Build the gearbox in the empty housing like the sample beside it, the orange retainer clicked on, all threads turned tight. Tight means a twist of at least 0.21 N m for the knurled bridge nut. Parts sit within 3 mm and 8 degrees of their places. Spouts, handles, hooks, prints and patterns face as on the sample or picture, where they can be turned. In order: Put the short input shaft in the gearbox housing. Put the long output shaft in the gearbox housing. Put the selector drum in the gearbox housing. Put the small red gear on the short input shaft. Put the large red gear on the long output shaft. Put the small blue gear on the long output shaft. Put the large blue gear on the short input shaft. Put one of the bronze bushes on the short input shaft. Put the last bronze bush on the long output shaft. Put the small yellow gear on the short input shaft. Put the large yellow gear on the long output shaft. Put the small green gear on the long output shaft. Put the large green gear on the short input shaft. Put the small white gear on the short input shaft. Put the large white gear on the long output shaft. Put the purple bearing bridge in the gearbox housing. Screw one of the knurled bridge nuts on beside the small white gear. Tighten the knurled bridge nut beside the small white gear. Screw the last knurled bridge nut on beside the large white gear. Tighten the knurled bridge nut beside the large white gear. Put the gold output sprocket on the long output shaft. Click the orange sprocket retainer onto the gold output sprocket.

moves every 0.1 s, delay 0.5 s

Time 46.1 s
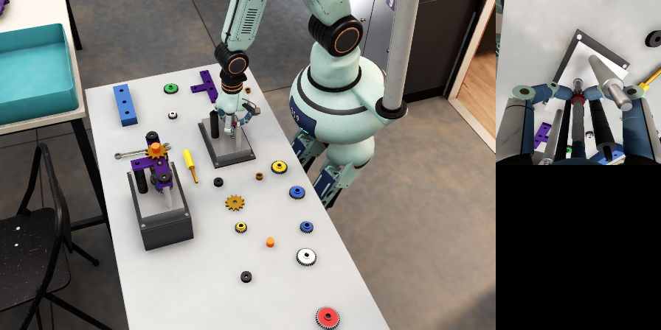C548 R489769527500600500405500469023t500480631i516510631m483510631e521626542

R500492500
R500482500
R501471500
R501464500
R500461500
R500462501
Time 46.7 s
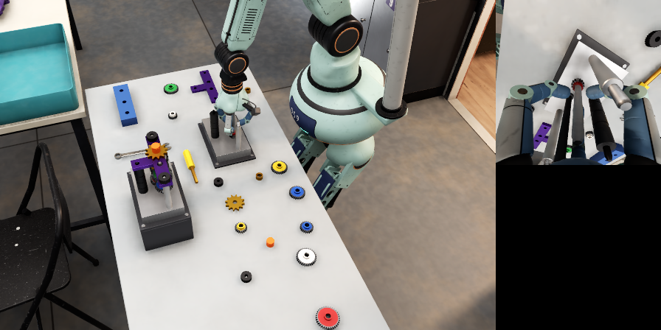C548 R489769527500600500405500469027t500478632i518511632m481511632e522625543

R500471501
R500481500
R499491500
hold
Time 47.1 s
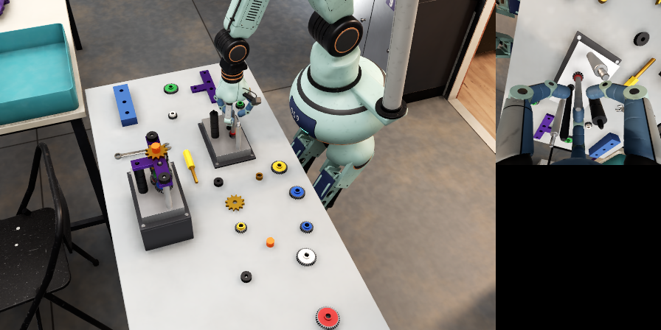C548 R489755527500600500405500469027t500478632i518511632m481511632e535619549

R500500500
hold
hold
B497504500
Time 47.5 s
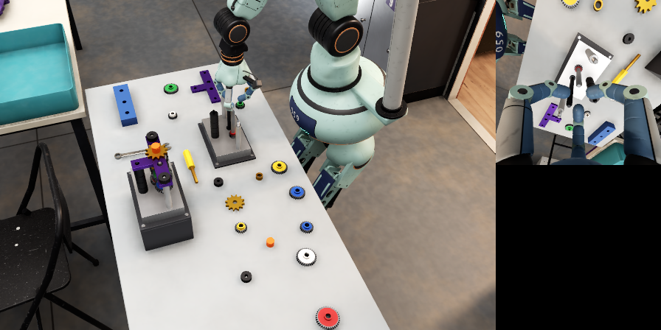C548 R489744527500600499405500469027t500478632i518511632m481511632e542616553

B493510500
B488517500
B484524500
B480529500
R501500499 B478532500
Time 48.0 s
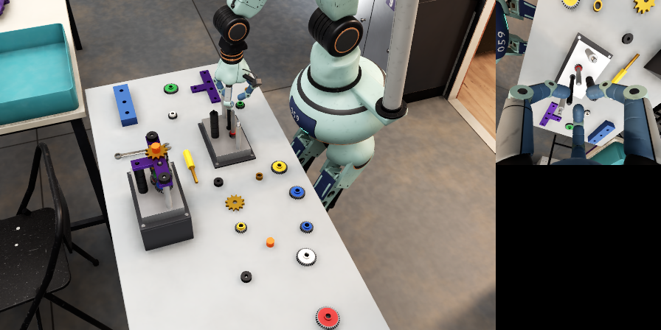C548 R490744527500600500405500469027t500478632i518511632m481511632e543616553

B477533500
B477533500
B478531500
B480529500
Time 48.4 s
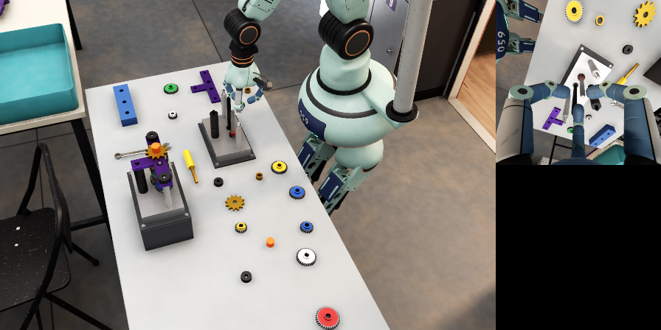C548 R502744521500600500405500469027t500478632i518511632m481511632e553616548

B484524500
B487518500
B492512500
hold
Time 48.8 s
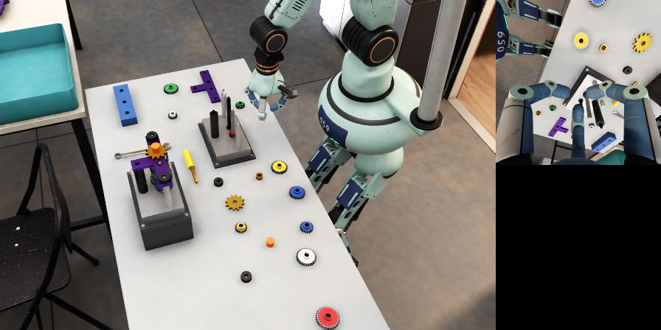C548 R516744514500600500405500469027t500478632i518511632m481511632e569616540

hold
hold
hold
hold
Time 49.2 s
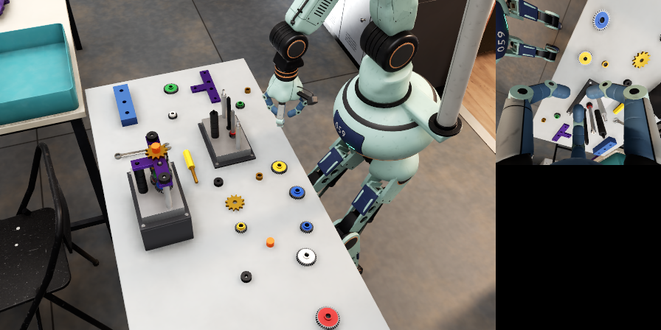C548 R525744510500600500405500469027t500478632i518511632m481511632e578616535

hold
hold
hold
R500488500
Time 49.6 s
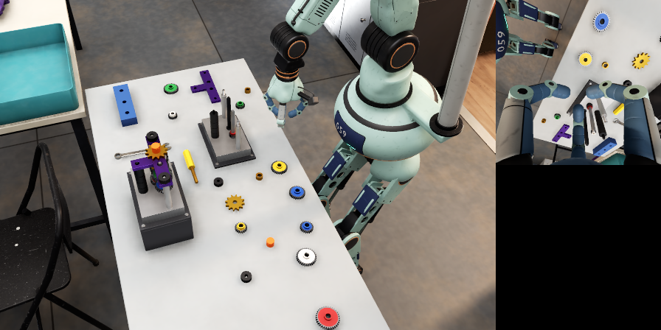C548 R525744510500600500405500469027t500478632i518511632m481511632e578616535

R500475500
R501468501
R501468499t500494500i506503500m495503500
R502479491t500488504i515509508m486508508
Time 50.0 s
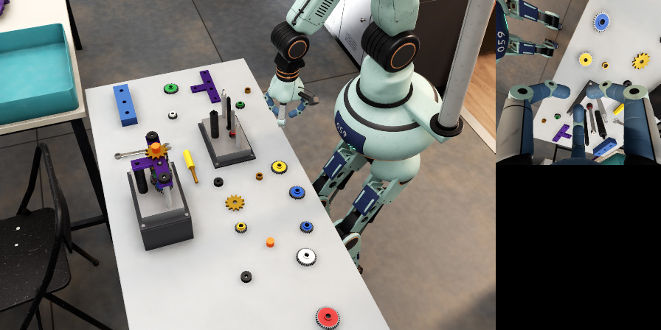C548 R525744510500600500405500469027t500478632i518511632m481511632e578616535

R503491480t500485508m486508508
R506501465t500489507
R508506453i504502502
R510509449
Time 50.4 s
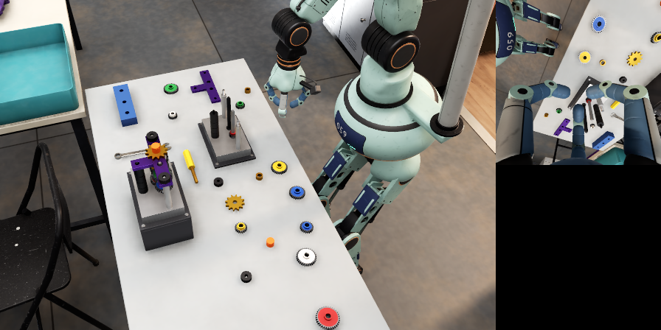C548 R525730509500600499405500469032t500475632i521512632m479512632e587615540

R510511448
R510513446
R509514447
R510514447t500499500
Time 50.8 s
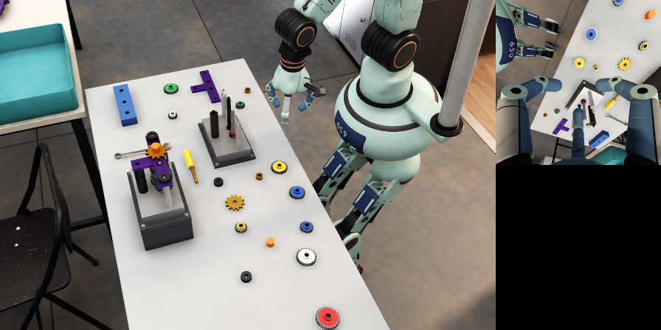C548 R527731496500600500405500469060t500463640i533519640m467519640e583615537

R510515448
R510516447
R509516448
R509516447
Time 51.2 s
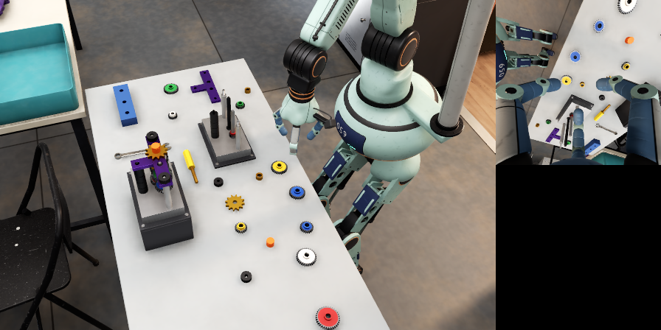C548 R531736473500600501405500469060t500462640i533519640m467519640e575619526

R510517448
R510518449
R509518448
R509519448
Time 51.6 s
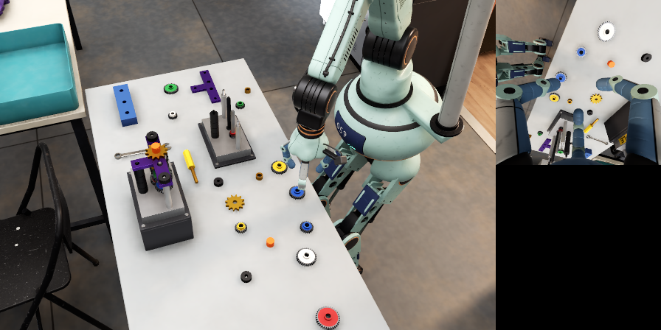C548 R535742450500600501405500469061t500462640i533519640m467519640e569626510

R509520449
R509521449
R509522449
R509523450
